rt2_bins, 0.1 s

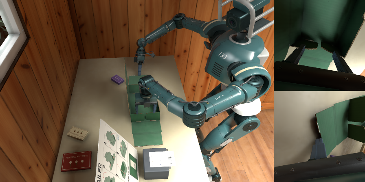R 493 -288 21, 12 57 -82, -1 82 57, 0. L 489 112 84, 2 0 -100, -100 -1 -2, 81. Base. Camera 576 943 1023, -4 -73 -69, -100 7 -2

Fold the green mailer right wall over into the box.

0 127 128 128 133 127 127 255 128 128 128 128 128 128 63 128 128 128
